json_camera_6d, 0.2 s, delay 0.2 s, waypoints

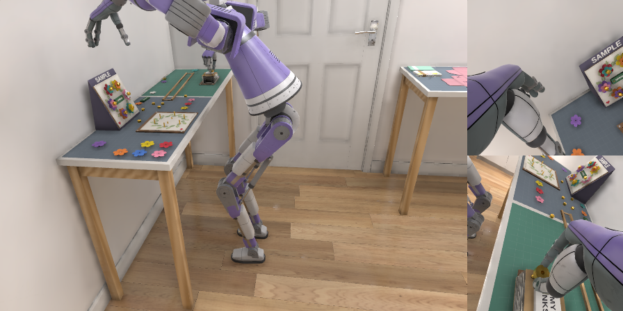R -130 -506 1904, 5 88 48, -52 43 -74, 9, tips 16 29 124, 16 63 125, 7 45 62, -10 43 56. L -410 -378 1084, 5 88 48, 98 4 -18, 96, tips 15 12 123, 21 -106 124, 4 -106 125, -13 -107 122. Base. Camera 1346, -5 -88 -48
{"right": {"position": [-0.130, -0.506, 1.904], "rotation": [0.852, 0.215, -0.478, -0.522, 0.433, -0.735], "gripper": 0.009, "thumb": [0.016, 0.029, 0.124], "index": [0.016, 0.063, 0.125], "middle": [0.007, 0.045, 0.062], "ring": [-0.010, 0.043, 0.056]}, "left": {"position": [-0.410, -0.378, 1.084], "rotation": [0.173, -0.479, 0.861, 0.984, 0.040, -0.176], "gripper": 0.096, "thumb": [0.015, 0.012, 0.123], "index": [0.021, -0.106, 0.124], "middle": [0.004, -0.106, 0.125], "ring": [-0.013, -0.107, 0.122]}, "base": [0.000, 0.000, 0.000]}

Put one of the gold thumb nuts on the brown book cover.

{"right": {"position": [-0.126, -0.502, 1.904], "rotation": [0.852, 0.214, -0.478, -0.521, 0.432, -0.736], "gripper": 0.000, "thumb": [0.017, 0.040, 0.122], "index": [0.017, 0.052, 0.122], "middle": [0.007, 0.045, 0.062], "ring": [-0.010, 0.042, 0.056]}, "left": {"position": [-0.410, -0.378, 1.084], "rotation": [0.173, -0.479, 0.861, 0.984, 0.040, -0.175], "gripper": 0.096, "thumb": [0.015, 0.012, 0.123], "index": [0.021, -0.106, 0.124], "middle": [0.004, -0.106, 0.125], "ring": [-0.013, -0.107, 0.122]}, "base": [0.000, 0.000, 0.000]}
